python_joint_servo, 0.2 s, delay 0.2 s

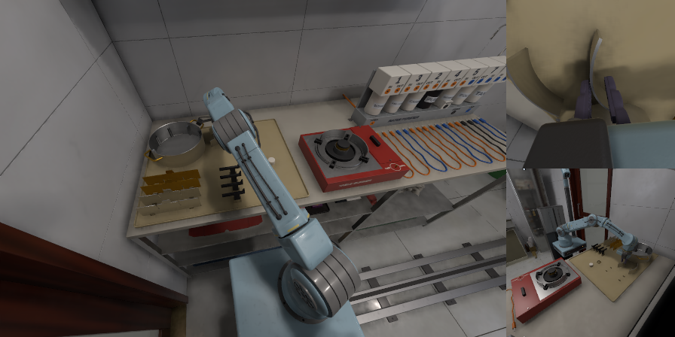R joints -23 65 -23 50 -1 82 71, 731 174 44, 0 0 -100, -100 1 0, 19. Torso joints 465. Base. Head -12 51. Camera 15 169 648, 62 -13 -77, -21 -98 0
arm.servo_j([-0.403, 1.129, -0.410, 0.868, -0.013, 1.430, 1.246])
arm.gripper.move(0.019)
torso.move(0.465)
base.move(0.000, 0.000, 0.000)
head.move(-0.208, 0.882)

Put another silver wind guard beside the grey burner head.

arm.servo_j([-0.404, 1.130, -0.408, 0.875, -0.009, 1.419, 1.249])
